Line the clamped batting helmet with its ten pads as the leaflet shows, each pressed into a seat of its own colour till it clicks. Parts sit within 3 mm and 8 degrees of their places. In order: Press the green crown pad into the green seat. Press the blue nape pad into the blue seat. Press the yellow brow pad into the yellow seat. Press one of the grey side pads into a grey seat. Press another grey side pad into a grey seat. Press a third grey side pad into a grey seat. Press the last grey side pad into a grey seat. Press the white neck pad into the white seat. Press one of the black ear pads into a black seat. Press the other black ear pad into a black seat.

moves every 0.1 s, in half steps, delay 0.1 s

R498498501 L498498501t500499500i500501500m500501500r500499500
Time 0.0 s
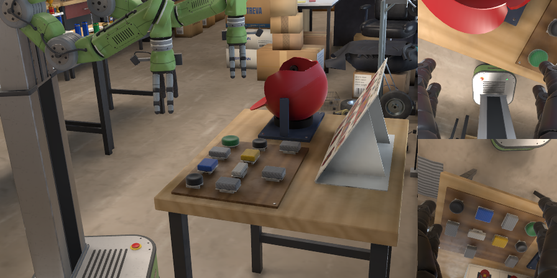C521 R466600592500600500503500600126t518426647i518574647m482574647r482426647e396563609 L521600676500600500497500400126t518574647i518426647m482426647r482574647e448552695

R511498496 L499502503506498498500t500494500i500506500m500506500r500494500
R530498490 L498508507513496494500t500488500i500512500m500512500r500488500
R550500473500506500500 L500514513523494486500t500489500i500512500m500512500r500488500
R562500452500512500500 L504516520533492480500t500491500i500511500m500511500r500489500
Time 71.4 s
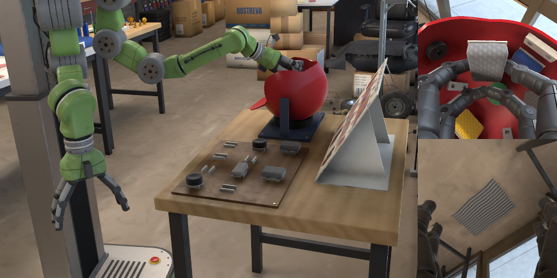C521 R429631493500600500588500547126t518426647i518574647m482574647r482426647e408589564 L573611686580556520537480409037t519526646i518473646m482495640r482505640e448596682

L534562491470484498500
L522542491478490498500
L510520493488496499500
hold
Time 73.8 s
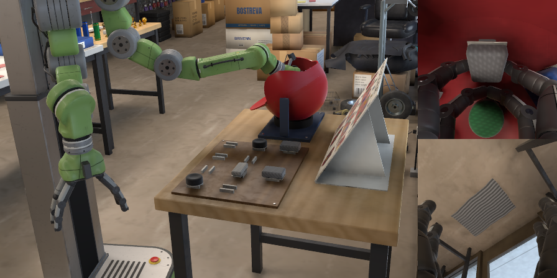C521 R428631492500600500588500547126t518426647i518574647m482574647r482426647e408589564 L588627687579559516548458423037t518525646i518472646m482495640r482505640e462594682

L520504512
L520504512
hold
L517504511
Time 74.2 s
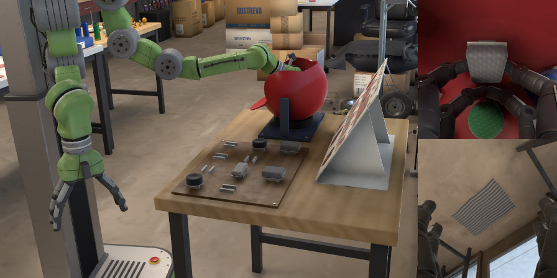C521 R428631492500600500588499547126t518426647i518574647m482574647r482426647e408589564 L588627688579559517548458423037t518525646i518472646m482495640r482505640e463594682

L507502505
L496498502
L495498498
L493498499
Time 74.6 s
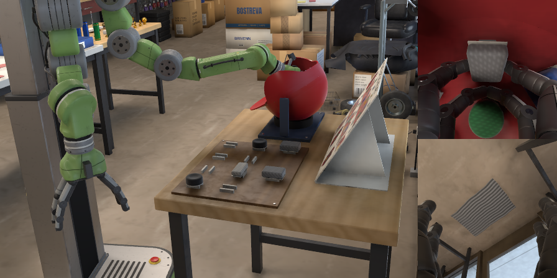C521 R429631493500600500588500547126t518426647i518574647m482574647r482426647e408589564 L588627687579559517548458423037t519526646i518473646m482495640r482505640e462594682

hold
L496498500500500500500
hold
hold
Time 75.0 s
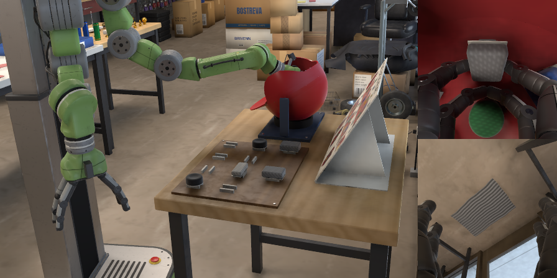C521 R429631493500600500588500547126t518426647i518574647m482574647r482426647e408589564 L588627687579559517548458423037t519526646i518473646m482495640r482505640e461594682

Lt500474490i500537484m500517490r500483490
L496498502t500491498i500514497m500506497r500494497
L498498501t500501500i500500501m500499500r500501500
L498498501t500501500i500499500
Lt500501500i500499500m500499500r500501500
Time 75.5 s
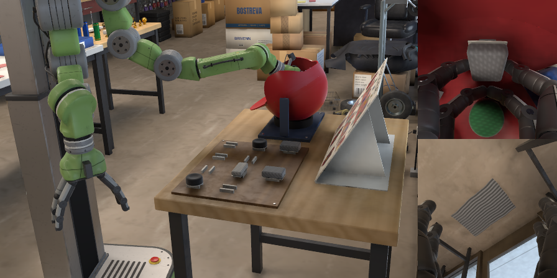C521 R429631493500600500588500547126t518426647i518574647m482574647r482426647e408589564 L588627687579559517548458423041t519528647i518471647m482493641r482507641e461594682

L496496500t500501499i500498499m500498500r500502500
L482490496t500505500i500495500m500492502r500508502
L467480493502502499500t500507500i500493499m500481504r500519504
L450460490510510502500t500505501i500496500m500480505r500520505
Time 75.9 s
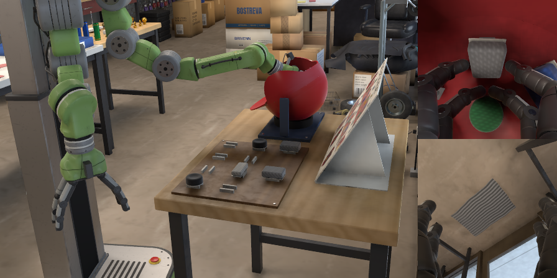C521 R429631493500600500588500547126t518426647i518574647m482574647r482426647e408589564 L585626687579559516547458423048t519531646i518468647m482489642r482511642e460594682

L440440489517520502500t500501500i500501500
L441426491527530504500t500504500i500497500m500486502r500514502
L450420495536540504500m500490501r500510501
L460422494538544503500t500503500i500497500
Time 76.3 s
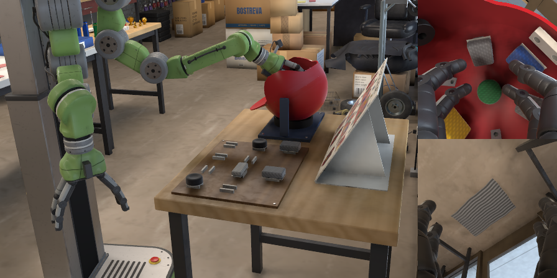C521 R429631493500600500588500547126t518426647i518574647m482574647r482426647e408589564 L573612684580558512533473410056t519536647i518464647m482468646r482531646e449596682

L466428491538544503500m500496500r500504500
L469432485538544503500
L474436480538544500500
L475442475538544498500
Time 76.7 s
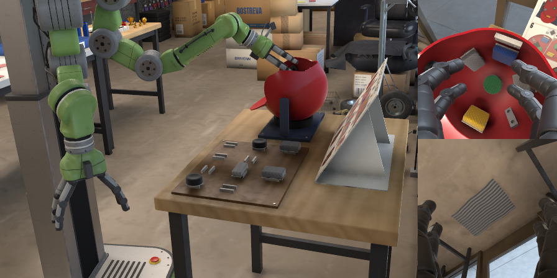C521 R429631493500600500588500547126t518426647i518574647m482574647r482426647e408589564 L566597681582557502501501400059t519538647i518462647m482463647r482537647e445594683

L477446469538544498500
L478454462538544498500
L478460458539544497500
L479466452538544496500
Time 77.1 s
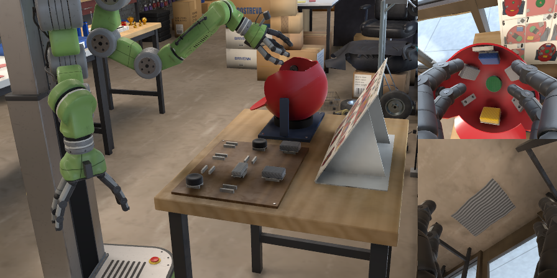C521 R429631493500600500588500547126t518426647i518574647m482574647r482426647e408589564 L561586673582557491470530409059t519538647i518462647m482463647r482537647e444591683

L481470447537544497500
L482478440537544497500
L482484435536544495500
L480492432537542494500
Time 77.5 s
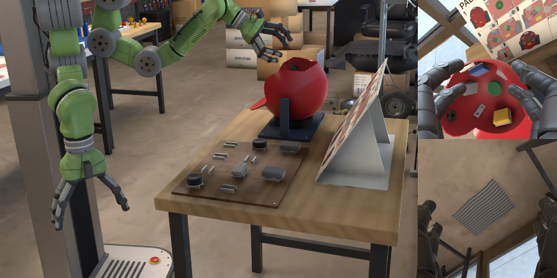C521 R429631493500600500588500547126t518426647i518574647m482574647r482426647e408589564 L557581660579558481445554436059t519538647i518462647m482463647r482537647e445590681

L480500427537542494500
L482506423537544494500
L481512422536544495500
L482518419536542495500
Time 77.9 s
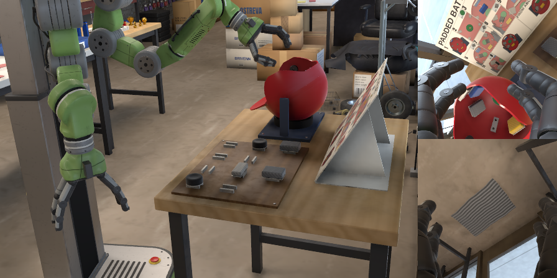C521 R429631492500600500588500547126t518426647i518574647m482574647r482426647e408589564 L553581643575561473434571475059t519538647i518462647m482463647r482537647e446589677

L481524417537542494500
L481528417537544494500
L481532417537544494500
L481538417537542494500
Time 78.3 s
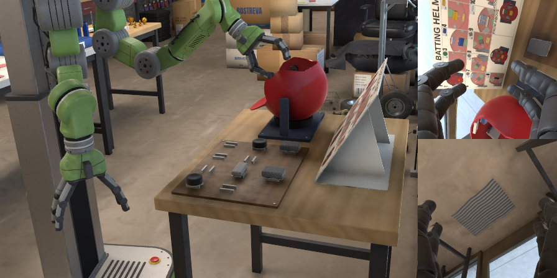C521 R429631492500600500588500547126t518426647i518574647m482574647r482426647e408589564 L549587624568566469436575518059t519538647i518462647m482463647r482537647e448589672

L481540417536542495500
L483544421536542495500
L482546423537544494500
L481548426537544494500
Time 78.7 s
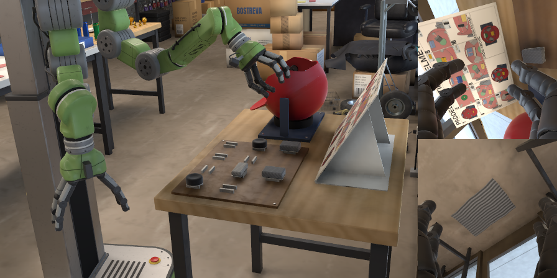C521 R429631492500600500588500547126t518426647i518574647m482574647r482426647e408589564 L545597605561572468452566557059t519538647i518462647m482463647r482537647e451588665

L481550429536544495500
L482554432536542495500
L483554437536542495500
L483554439536544495500
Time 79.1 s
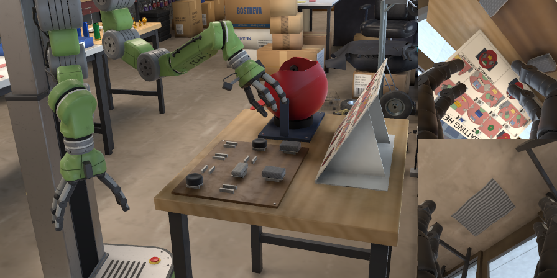C521 R429631492500600500588500547126t518426647i518574647m482574647r482426647e408589564 L541609589554579471478546586059t519538647i518462647m482463647r482537647e453587657

L484556443537544497500
L482558449535544497500
L482558453535544497500
L486558460532542497500
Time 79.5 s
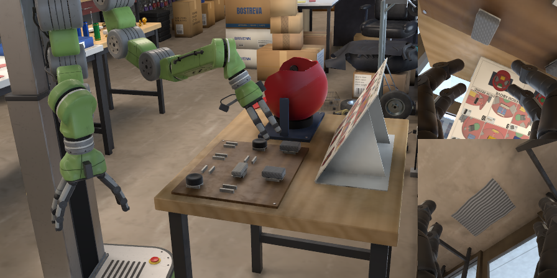C521 R429631492500600500588500547126t518426647i518574647m482574647r482426647e408589564 L538623577547585477510520597059t519538647i518462647m482463647r482537647e456585648

L488556468528538497500
L491550482520530499500
L494538492512520498500
L497520499
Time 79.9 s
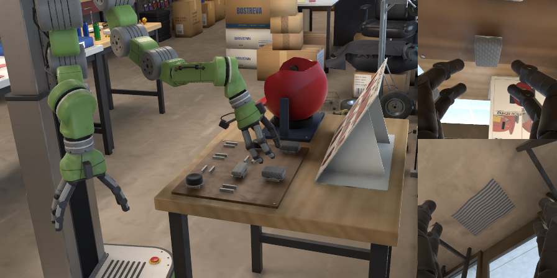C521 R429631492500600500588500547126t518426647i518574647m482574647r482426647e408589564 L536635570543588482535501594059t519538647i518462647m482463647r482537647e458583641

L498504501500502500500
hold
hold
L510510497
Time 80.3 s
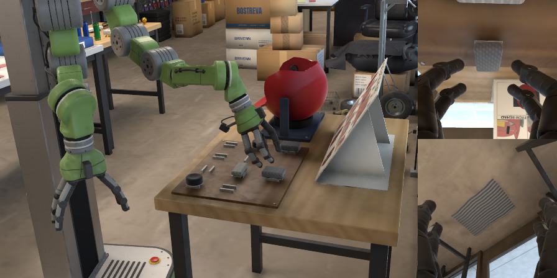C521 R429631492500600500588500547126t518426647i518574647m482574647r482426647e408589564 L536636570543588483538500593059t519538647i518462647m482463647r482537647e458583640

L523522492t500497500i500503500m500503500r500497500
L528528492i500505500m500505500r500495500
L524530494t500486497i500520496m500520496r500480496
L514526497t500497500i500503500m500503500r500497500
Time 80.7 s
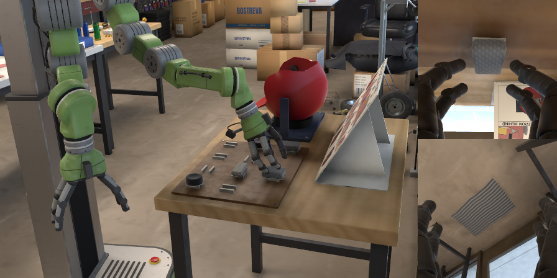C521 R429631492500600500588500547126t518426647i518574647m482574647r482426647e408589564 L540642568543589483537500593053t519535647i518466647m482466646r482534647e462581638

L504520498t500488498i500515497m500515497r500485497
Lt499503502i500494502m500493502r500508502
L499502503t499504501i500494501
L497502504t500502501i500497501m500499502r500501502
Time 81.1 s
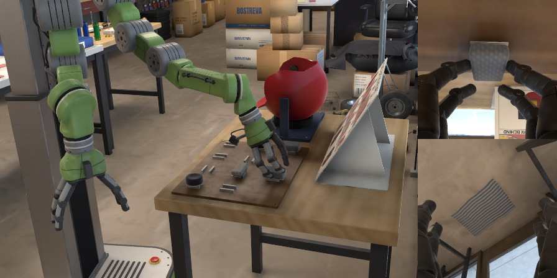C521 R429631492500600500588500547126t518426647i518574647m482574647r482426647e408589564 L542645568543588483537500593043t518530647i518471646m482475646r482526646e464579636

Lt500499499m500510500r500490500
Lt500499500i500501500m500512500r500488500
Lt500498500i500501500m500505500r500495500
Lt500486497i500519495m500515494r500484494
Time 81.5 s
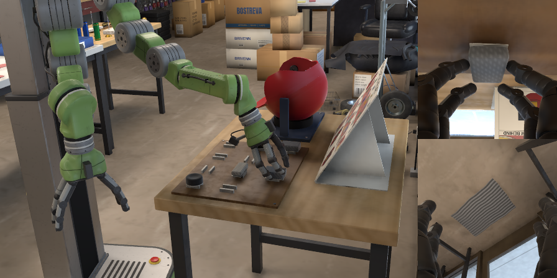C521 R429631492500600500588500547126t518426647i518574647m482574647r482426647e408589564 L542646568543588482537500593046t518531647i518469647m482478647r482523647e463580636

Lt500474491i500535486m500531484r500468484
Lt500468486i500544478m500542475r500458475
Li500542479
hold
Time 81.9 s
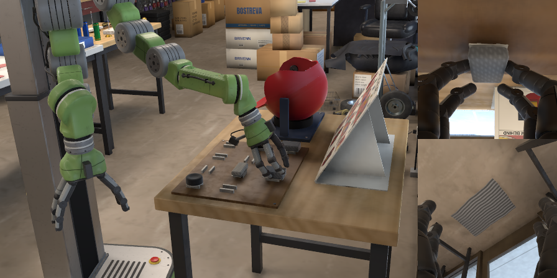C521 R429631492500600500588500547126t518426647i518574647m482574647r482426647e408589564 L542646568543588482537500593037t518527646i518473646m482477647r482522647e463580636

Lm500543475r500458475
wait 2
L498478505498500501500
L498458513496498502500
L495450541494494506500
L488452572491490509500
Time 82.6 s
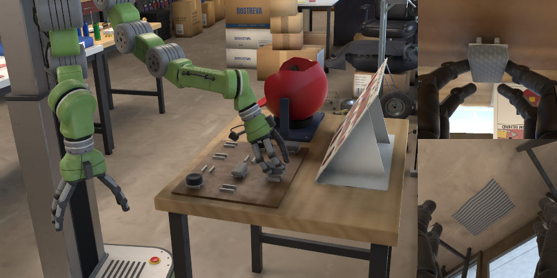C521 R429631492500600500588500547126t518426647i518574647m482574647r482426647e408589564 L542641569543588481537502593037t518527646i518473646m482477647r482522647e463580638

L485456592488488511500
L484460599488488511500
L483462600489488510500
L482464598490488512500
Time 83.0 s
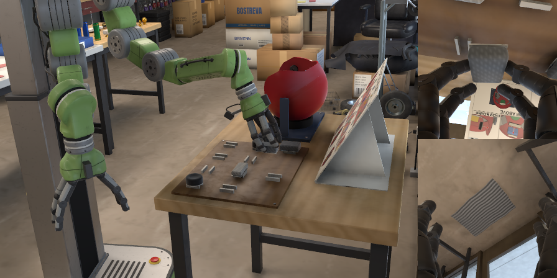C521 R429631493500600500588500547126t518426647i518574647m482574647r482426647e408589564 L539632586538589477529512595037t518527646i518473646m482477647r482522647e457587652

L480466599489486513500
L481466601490486512500
L479466602490488512500
L480466599490488512500
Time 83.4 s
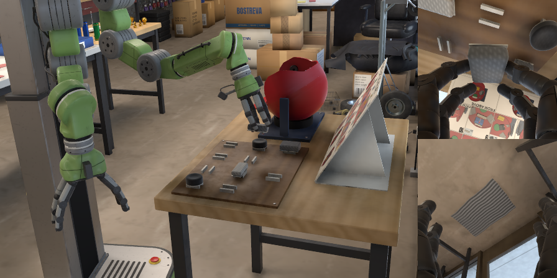C521 R429631492500600500588500547126t518426647i518574647m482574647r482426647e408589564 L534624607534590473519522596037t518527646i518473646m482477647r482522647e451590665

L481466601490488512500
L483466600490488512500
L483466601490488512500
L486466602490488515500
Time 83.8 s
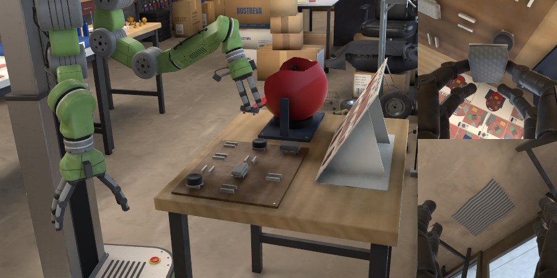C521 R429631493500600500588500547126t518426647i518574647m482574647r482426647e408589564 L530616628530590468508531595037t518526646i518473646m482477647r482522647e445589675

L491466602490488515500e500484530
L495466602491488514500
L502468603491486514500
L509470604490486515500
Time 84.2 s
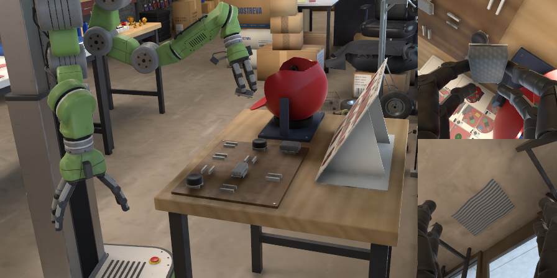C521 R429631493500600500588500547126t518426647i518574647m482574647r482426647e408589564 L528609650524590463497538592037t518526646i518473646m482477647r482522647e444586682

L522476602491486516500
L535484597491486518500t500471488
L556500584490486519500
L572514568490484519500
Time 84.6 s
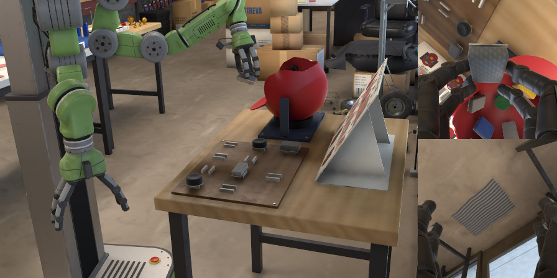C521 R429631493500600500588500547126t518426647i518574647m482574647r482426647e408589564 L533604671517589459482544588037t518526646i518473646m482477647r482522647e451577689

L582532545494484519500
L585546520495486516500
L581558500495488516500
L576564485497488515500
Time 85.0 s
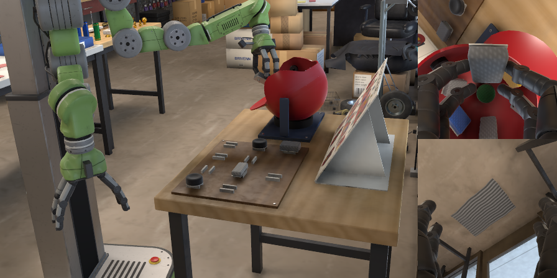C521 R429631493500600500588500547126t518426647i518574647m482574647r482426647e408589564 L550610681508588454467546582037t518527646i518473646m482477647r482522647e471570695

L566568474499488512500
L556566468498488510500
L540554472499490507500
L526538480502494504500
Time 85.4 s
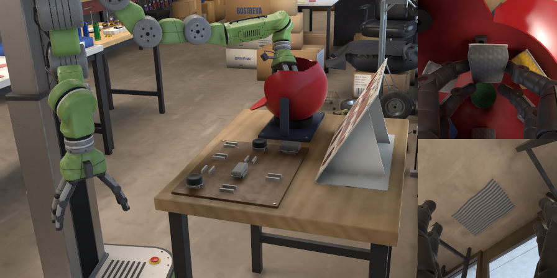C521 R429631493500600500588500547126t518426647i518574647m482574647r482426647e408589564 L565625677500587451455544578037t518527646i518473646m482477647r482522647e488566695

L511520487
L502506495
hold
hold
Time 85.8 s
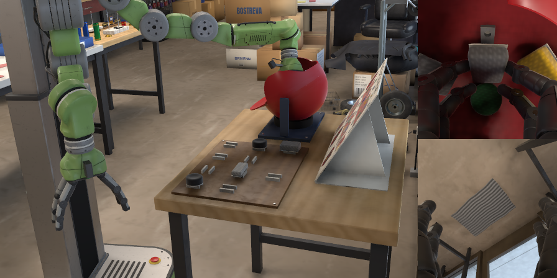C521 R429631493500600500588500547126t518426647i518574647m482574647r482426647e408589564 L568630674499587451452542577037t518527646i518473646m482477647r482522647e493565694

hold
hold
L497500499
hold
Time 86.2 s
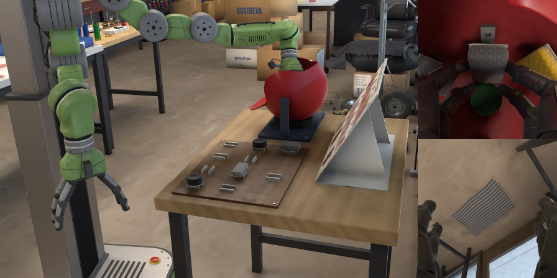C521 R429631493500600500588500547126t518426647i518574647m482574647r482426647e408589564 L568630674500588452452542577037t518527646i518473646m482477647r482522647e492565694

L497498499
L497498499
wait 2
L488506490500498500500
L480514483501496497500
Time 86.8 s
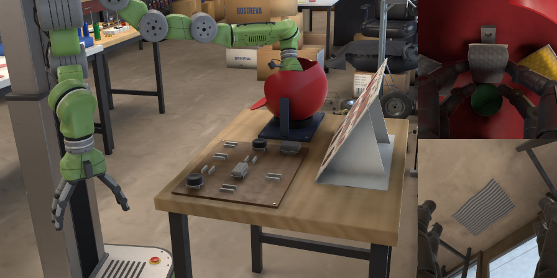C521 R429631493500600500588500547126t518426647i518574647m482574647r482426647e408589564 L568630673500588452452542577037t518527646i518473646m482477647r482522647e492565694

L480514483
L486510487
L494506492
hold
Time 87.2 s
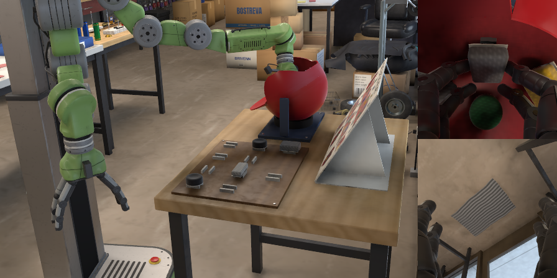C521 R429631493500600500588500547126t518426647i518574647m482574647r482426647e408589564 L565633670502588452451543576037t518527646i518473646m482477647r482522647e487571692

hold
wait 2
Lm500543474r500458474
L496498502
hold
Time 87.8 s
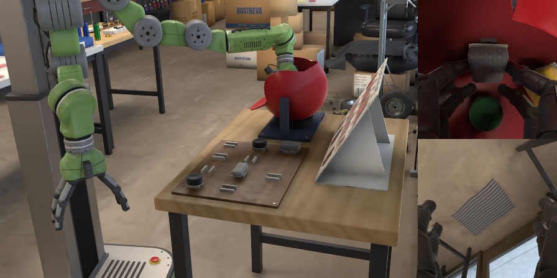C521 R429631493500600500588500547126t518426647i518574647m482574647r482426647e408589564 L565633670502588452451543576037t518527646i518473646m482477647r482522647e487571692

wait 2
L497500499
L495502496
L494504494
L494504494
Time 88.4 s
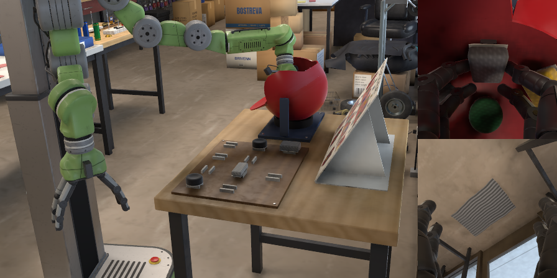C521 R429631493500600500588500547126t518426647i518574647m482574647r482426647e408589564 L565634669502588452451543576037t518527646i518473646m482477647r482522647e487571692

L494506494
L492508493e495514496
L490510489
L489514488500502500500
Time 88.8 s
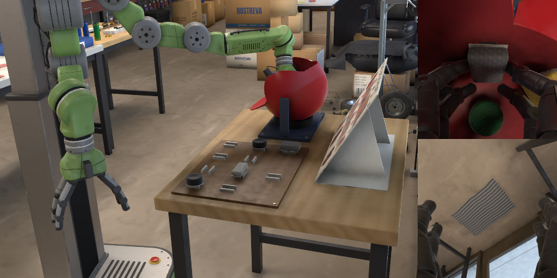C521 R429631493500600500588500547126t518426647i518574647m482574647r482426647e408589564 L564635668503588452451543576037t518526646i518473645m482477647r482522647e486573691

L488516486
L485516485
L487516484t500471487m500542475r500458475
hold
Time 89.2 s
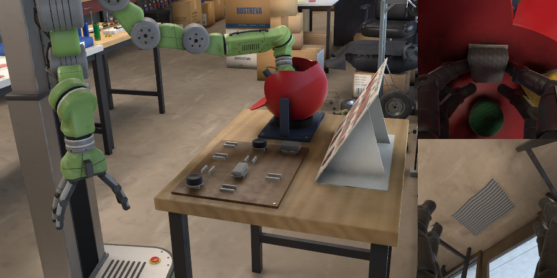C521 R429630493500600500588500547126t518426647i518574647m482574647r482426647e408589564 L564635668503588453452543576037t518526646i518473645m482477647r482523647e485574691

L488516486499500503500
L493506495
L498498501
L499496503
L499494503
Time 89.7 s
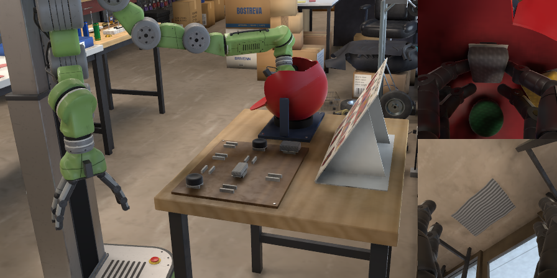C521 R429631493500600500589500547126t518426647i518574647m482574647r482426647e408589564 L564635668502588452452543577037t518527645i518473645m482477647r482523647e486573691

L499494503
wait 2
Lt500484495i500523492m500524490r500477490
L498496501t500501500i500501500m500501500r500500501
Li500499500m500499500r500501500
